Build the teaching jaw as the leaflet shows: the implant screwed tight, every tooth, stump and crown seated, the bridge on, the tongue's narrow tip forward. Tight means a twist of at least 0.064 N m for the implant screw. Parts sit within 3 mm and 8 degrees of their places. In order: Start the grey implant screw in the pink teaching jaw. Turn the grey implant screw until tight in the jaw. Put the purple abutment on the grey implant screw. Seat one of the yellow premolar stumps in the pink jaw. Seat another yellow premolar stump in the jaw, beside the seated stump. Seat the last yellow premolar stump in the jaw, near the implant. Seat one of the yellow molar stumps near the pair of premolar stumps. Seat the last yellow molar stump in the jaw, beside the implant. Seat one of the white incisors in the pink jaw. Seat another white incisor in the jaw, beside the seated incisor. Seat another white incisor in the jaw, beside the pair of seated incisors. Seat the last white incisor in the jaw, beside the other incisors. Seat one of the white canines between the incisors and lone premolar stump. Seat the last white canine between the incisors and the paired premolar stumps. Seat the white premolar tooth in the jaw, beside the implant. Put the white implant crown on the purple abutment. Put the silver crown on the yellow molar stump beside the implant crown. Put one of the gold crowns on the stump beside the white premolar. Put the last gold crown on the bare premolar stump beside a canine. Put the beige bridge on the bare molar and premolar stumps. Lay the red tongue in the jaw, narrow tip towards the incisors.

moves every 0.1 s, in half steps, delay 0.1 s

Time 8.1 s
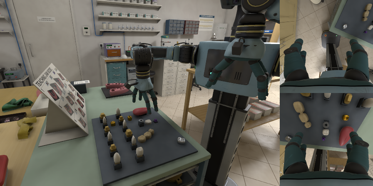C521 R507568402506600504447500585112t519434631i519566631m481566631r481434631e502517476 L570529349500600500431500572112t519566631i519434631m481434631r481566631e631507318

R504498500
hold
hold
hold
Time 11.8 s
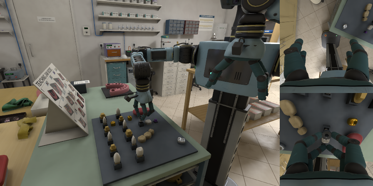C521 R507580402506600504447500585019t519483631i519518631m481507627r481493627e502521477 L570529349500600500431500572112t519566631i519434631m481434631r481566631e631507318

R480446553
R468462583500498500500
R457478606500496500500
R451486621501494498500
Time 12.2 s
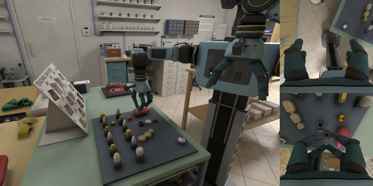C521 R504572409506600503446500584019t519483631i519518631m481507627r481493627e503519484 L570529349500600500431500572112t519566631i519434631m481434631r481566631e631507318

R447494628501492498500
R446496630503490499500
R446500630502490501500 L503500499
R446500630502488501500
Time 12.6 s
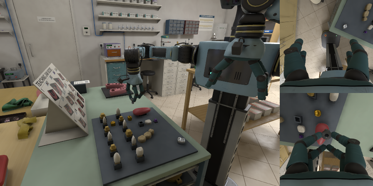C521 R495570429506600503443501582019t519483631i519518631m481507627r481493627e510519502 L570529349500600500431500572112t519566631i519434631m481434631r481566631e631507318

R445500632502488501500
R445500632502488501500
R445498632502488501500
R447500633502488501500e550504546 Le500498500
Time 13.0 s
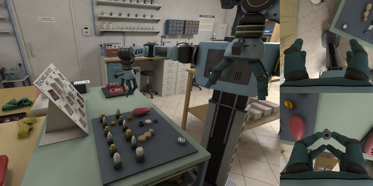C521 R484571454506600503437501578019t519483631i519518631m481507627r481493627e523518518 L570529349500600500431500572112t519566631i519434631m481434631r481566631e631507318

R447498633502490501500e545506539
R445500632502490501500e538508530
R445500632502488501500
R445500632502488501500
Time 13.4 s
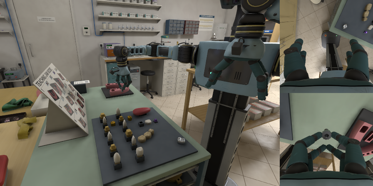C521 R474571476506600504432501574019t519483631i519518631m481507627r481493627e531519524 L570529349500600500431500572112t519566631i519434631m481434631r481566631e631507318

R445498632502488501500
R446498630502488501500
R446498630503488502500
R446500630503490502500
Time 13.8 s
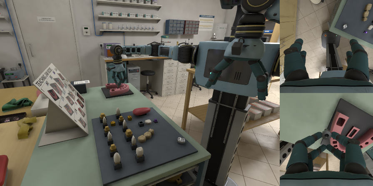C521 R465571498506600504427502569019t519483631i519518631m481507627r481493627e532518525 L570529349500600500431500572112t519566631i519434631m481434631r481566631e631507318

R445500632503490502500e477502487
R447502628503490502500e468504480
R450506623e460504469
R456512608
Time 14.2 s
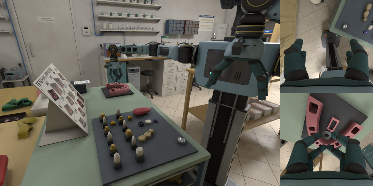C521 R455571520506600504423502564019t519483631i519518631m481507627r481493627e528518522 L570529349500600500431500572112t519566631i519434631m481434631r481566631e632507318

R463518591503498504500
R473524570
R482526545
R491522525
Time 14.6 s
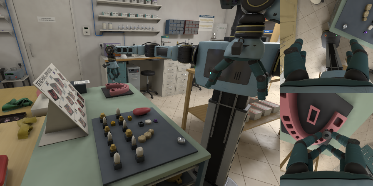C521 R449574534505600504423502563019t519483631i519518631m481507627r481493627e522518517 L570529349500600500431500572112t519566631i519434631m481434631r481566631e632507318

R496512511
hold
hold
hold
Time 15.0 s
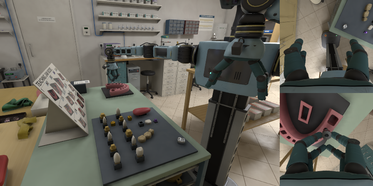C521 R448577537504600505423500563019t519483631i519518631m481507627r481493627e519519514 L570529349500600500431500572112t519566631i519434631m481434631r481566631e632507318

hold
R507502499
R510508499
R510516499
R506520497
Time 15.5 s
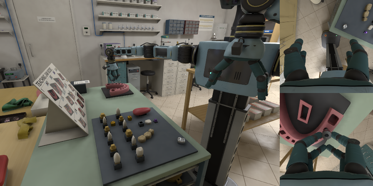C521 R448578537504600506423500563019t519483631i519518631m481507627r481493627e520519515 L570529349500600500431500572112t519566631i519434631m481434631r481566631e632507318

R503520499
R503516499
hold
hold
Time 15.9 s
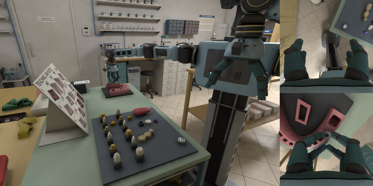C521 R448582537504600505422500563019t519483631i519518631m481507627r481493627e520519515 L570529349500600500431500572112t519566631i519434631m481434631r481566631e632507318

hold
hold
R506498497500524500500
R508498493500552500500t500508498i500487496m500500499
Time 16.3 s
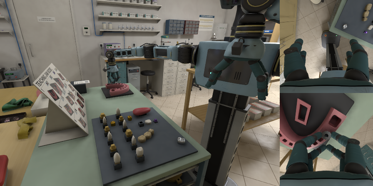C521 R448582537504600505424500565019t519483631i519518631m481507627r481493627e520519515 L570529349500600500431500572112t519566631i519434631m481434631r481566631e632507318

R511498488500588500500t500507498i500488496m500501500r500499500
R511498483500614500500
R509498480500632500500
R505498478500638500500i500489496
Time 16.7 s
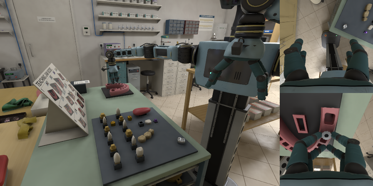C521 R450582535507600502473500596019t519483631i519518631m481508627r481492627e520519515 L570529349500600500431500572112t519566631i519434631m481434631r481566631e632507318

R501498478500640500500
R498498478500642500500
R493498480500642500500
R489498483500642500500
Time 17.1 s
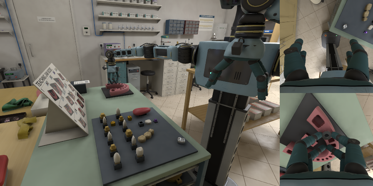C521 R449582531506600496553500585019t519483631i519519631m481508627r481492627e520519515 L570529349500600500431500572112t519566631i519434631m481434631r481566631e632507318

R485498485500642500500
R483498489500642500500
R483498493500642500500
R483498497502642501500
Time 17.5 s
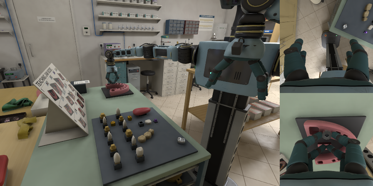C521 R446582529503600493596499528019t519484631i519519631m481508627r481492627e519519514 L570529349500600500431500572112t519566631i519434631m481434631r481566631e632507318

R483498502502642501500
R483498506502642501500
R485498510500642500500
R488498514500642500500
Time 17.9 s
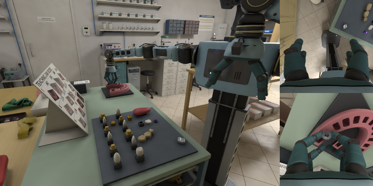C521 R443582530497600494585500448019t519483631i519519631m481508627r481492627e519519513 L570529349500600500431500572112t519566631i519434631m481434631r481566631e632507318

R491498516500640500500
R495498518502642501500
R498498520502642501500
R504498521502642501500
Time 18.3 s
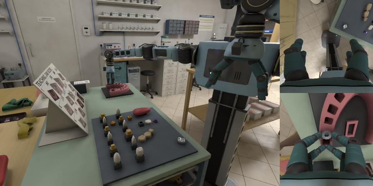C521 R441582533494600499509500400019t519483631i519519631m481508627r481492627e518520512 L570529349500600500431500572112t519566631i519434631m481434631r481566631e632507318

R507498520500642500500
R513498518500642500500
R516498516500640500500
R518498512502636501500
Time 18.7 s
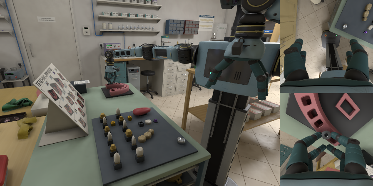C521 R442582536495600504441500419019t519482631i519518631m481508627r481492627e518520512 L570529349500600500431500572112t519566631i519434631m481434631r481566631e632507318

R518498508502618501500
R516498504500594500500
R512498502500560500500
hold
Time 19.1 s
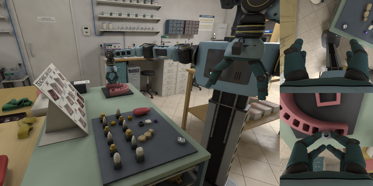C521 R444582538498600507404500473019t519482631i519518631m481508627r481492627e519519513 L570529349500600500431500572112t519566631i519434631m481434631r481566631e632507318

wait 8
Rt500504499i500495499
R504496497t500499500i500499500
Rt500498500i500502500m500502500r500498500
Rt500496500i500504500m500505501r500495501
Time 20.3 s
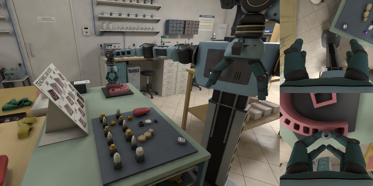C521 R445582538499600507402500480021t519482631i519518631m481508627r481492627e519519514 L570529349500600500431500572112t519566631i519434631m481434631r481566631e632507318

Rt500493500i500507500m500511502r500490502
Rt500495500m500512503r500488503
Ri500503500m500511502r500490502
Rm500508502r500493502
